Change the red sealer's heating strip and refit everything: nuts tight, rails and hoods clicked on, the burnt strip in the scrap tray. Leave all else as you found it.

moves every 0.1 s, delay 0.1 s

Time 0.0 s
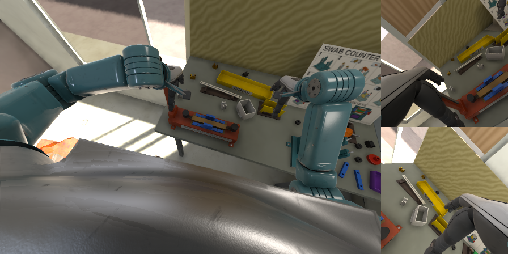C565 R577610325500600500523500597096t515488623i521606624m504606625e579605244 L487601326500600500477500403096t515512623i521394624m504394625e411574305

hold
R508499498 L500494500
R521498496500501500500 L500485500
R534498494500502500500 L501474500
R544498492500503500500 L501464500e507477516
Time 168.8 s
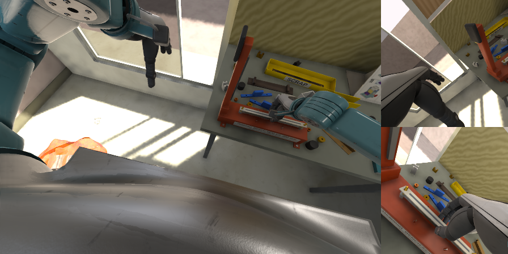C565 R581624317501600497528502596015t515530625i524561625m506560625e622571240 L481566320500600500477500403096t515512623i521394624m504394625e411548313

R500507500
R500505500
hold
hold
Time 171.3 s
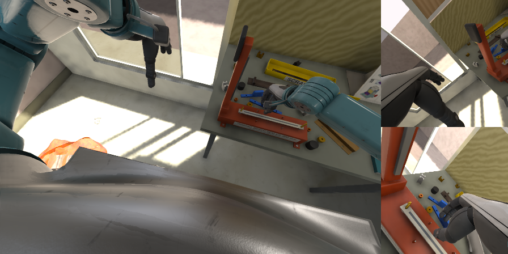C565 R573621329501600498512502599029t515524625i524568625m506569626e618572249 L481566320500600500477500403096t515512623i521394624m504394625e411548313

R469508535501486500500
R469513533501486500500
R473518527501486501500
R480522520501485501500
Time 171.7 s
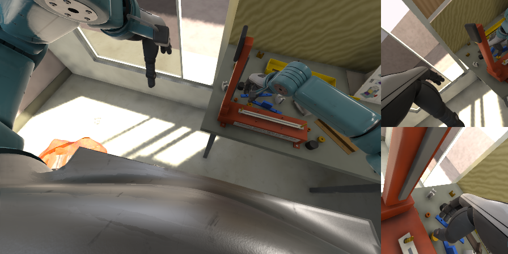C565 R560625344501600499490501600029t515524625i524568625m506569626e607573262 L481566320500600500477500403096t515512623i521394624m504394625e411548313

R488520512501487501500
R495515505501491501500
R498509501501495500500
hold
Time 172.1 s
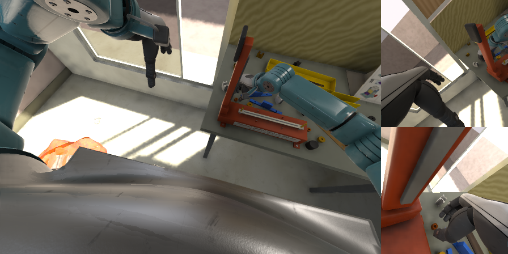C565 R554633350500600500473500596029t515524625i524568625m506569626e601575267 L481566320500600500477500403096t515512623i521394624m504394625e411548313

R500501500
hold
hold
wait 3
R500507500t500508500i500495500m500494500
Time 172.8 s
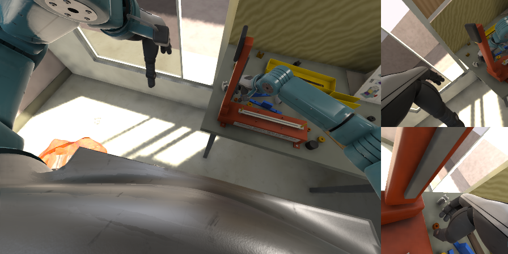C565 R554634350500600500471500596029t515524625i524568625m506569626e601576267 L481566320500600500477500403096t515512623i521394624m504394625e411549313

R500514501
R500514500i500495500m500494500
R500509500t500506500i500495500m500494500
R499504500500500501500t500506500i500495500m500494500
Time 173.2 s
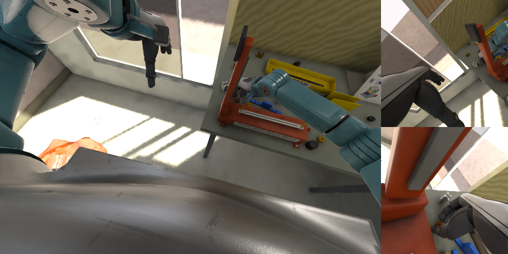C565 R554638350500600500471500596017t515531625i524564625m506563626e600577266 L481566320500600500477500403096t515512623i521394624m504394625e411548313

Ri500495500m500494500
Rt500507499i500494500m500494499
Rt500503499i500494500m500499499
Rt500507498i500498499m500498499
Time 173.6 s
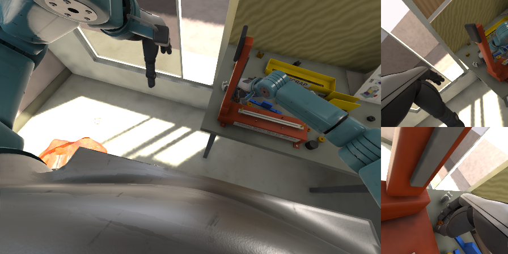C565 R554639350500600500471500596009t515534626i524559626m506558626e599578266 L481566320500600500477500403096t515512623i521394624m504394625e411549314

Rt501508498m500498499
Rm500497499
hold
R500498500
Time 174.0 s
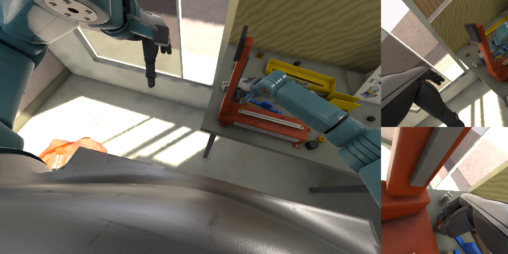C565 R554639350500600500471500596008t515535625i524558625m506558626e599578266 L481566320500600500477500403096t515512623i521394624m504394625e411549314

R500492499
R500478495500502500500
R500465490500503500500e515487497
R500458485500503500500e518484496
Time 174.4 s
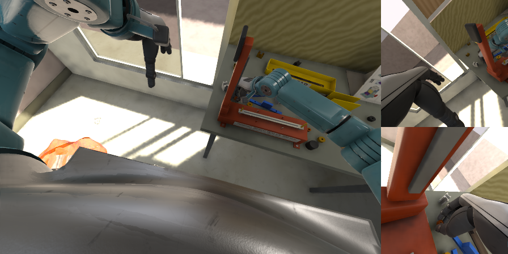C565 R553635349500600500472500596008t516536625i524559625m506558626e601576266 L481566320500600500477500403096t515512623i521394624m504394625e411548313

R499457480500504500500
R498464471499504500500
R498473465499504500500
R498489465499504500500
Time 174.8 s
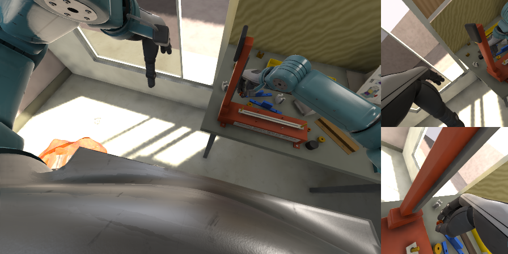C565 R553618340500600500477500597008t516536625i524559625m506558626e609571263 L481566320500600500477500403096t515512623i521394624m504394625e411548313

R498502470500503500500
R498507479499502500500
R499505488499502500500
R500503495
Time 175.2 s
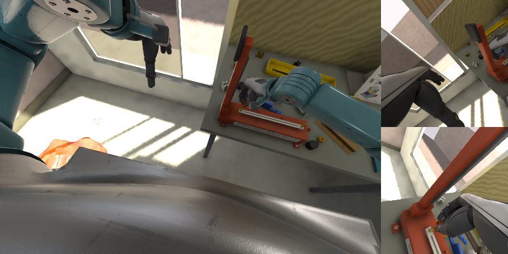C565 R552616328500600500482500598008t516536625i524559625m506558626e613572256 L481566320500600500477500403096t515512623i521394624m504394625e411549313

hold
hold
Rt499505498i499497499
hold
hold
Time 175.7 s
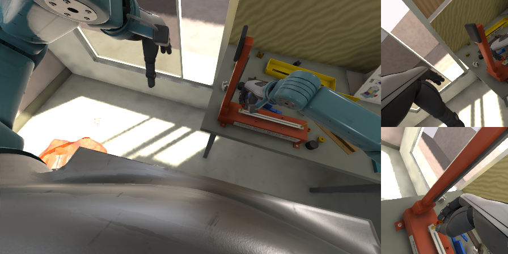C565 R552617326500600500483500599008t516536625i524559625m506558626e613572256 L481566320500600500477500403096t515512623i521394624m504394625e411548313

hold
R500502500
R500504499
R500506499
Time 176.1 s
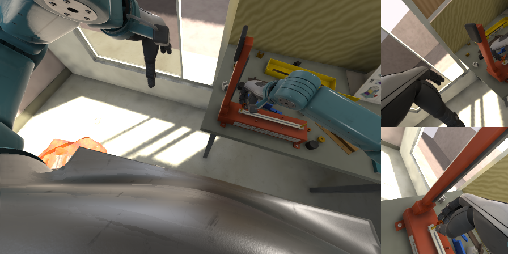C565 R552617326500600500483500599008t515535625i524558625m506558626e613572256 L481566320500600500477500403096t515512623i521394624m504394625e411548313

R501506499
R500505500
R500502500
R500500500
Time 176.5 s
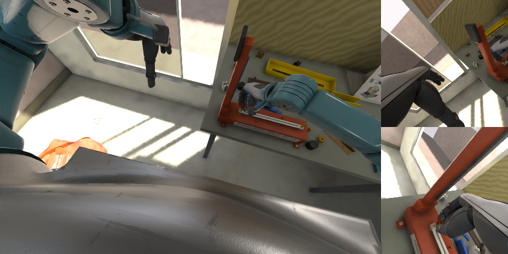C565 R552619326500600500483500599008t515535625i524558625m506558626e613573255 L481566320500600500477500403096t515512623i521394624m504394625e411548313

hold
hold
hold
R500505500
R500510500
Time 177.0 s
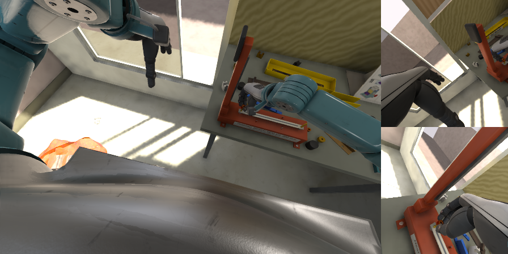C565 R552619326500600500483500599008t515535625i524558625m506558626e613573255 L481566320500600500477500403096t515512623i521394624m504394625e411548313

R500512500
R500511500
R500508500
R500505500
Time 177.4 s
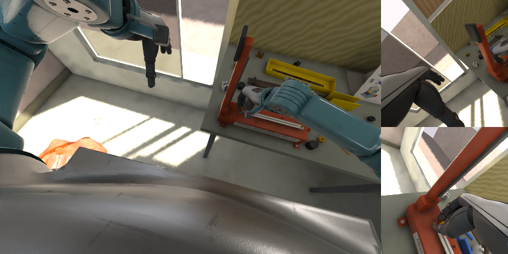C565 R552624326500600500483500599008t515535625i524558625m506558626e612575254 L481566320500600500477500403096t515512623i521394624m504394625e411548313

R500503500
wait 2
Rt500503500i500499500m500498500
Rt500501500i500501500m500500501
Rt500499500m500501500
Rt500498500i500502500m500502500
